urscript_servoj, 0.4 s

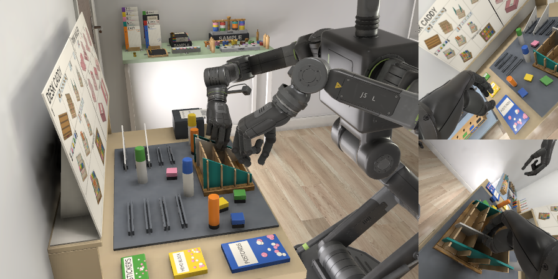R joints 68 36 -67 106 83 -60 -34, 452 -21 91, 20 9 -97, -4 100 8, 0, tips 15 39 124, 24 53 125, 6 53 125, -10 43 55, -22 42 50. L joints 116 79 -95 115 87 -69 24, 450 340 239, 0 0 -100, -97 25 0, 14, tips 15 -32 125, 23 -62 125, 6 -61 126, -10 -40 66, -21 -39 59. Torso joints 255. Base. Camera 693 1106 676, -17 -88 -44, -98 19 -2
servoj([1.1928, 0.6324, -1.1700, 1.8533, 1.4489, -1.0491, -0.5907]) # right
rq_move(255) # right
set_thumb([0.015, 0.039, 0.124]) # right
set_index([0.024, 0.053, 0.125]) # right
set_middle([0.006, 0.053, 0.125]) # right
set_ring([-0.010, 0.043, 0.055]) # right
set_little([-0.022, 0.042, 0.050]) # right
servoj([2.0242, 1.3846, -1.6502, 2.0152, 1.5113, -1.2044, 0.4148]) # left
rq_move(218) # left
set_thumb([0.015, -0.032, 0.125]) # left
set_index([0.023, -0.062, 0.125]) # left
set_middle([0.006, -0.061, 0.126]) # left
set_ring([-0.010, -0.040, 0.066]) # left
set_little([-0.021, -0.039, 0.059]) # left
set_torso([0.255])
set_base([0.000, 0.000, 0.0000])

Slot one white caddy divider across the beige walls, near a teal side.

servoj([1.1756, 0.6333, -1.1763, 1.8490, 1.4380, -1.0357, -0.6015]) # right
set_thumb([0.017, 0.054, 0.119]) # right
set_index([0.022, 0.044, 0.121]) # right
set_middle([0.005, 0.046, 0.121]) # right
set_ring([-0.011, 0.042, 0.056]) # right
servoj([2.0245, 1.3836, -1.6501, 2.0153, 1.5112, -1.2050, 0.4158]) # left
set_little([-0.021, -0.040, 0.059]) # left
set_base([0.000, 0.000, 0.0001])
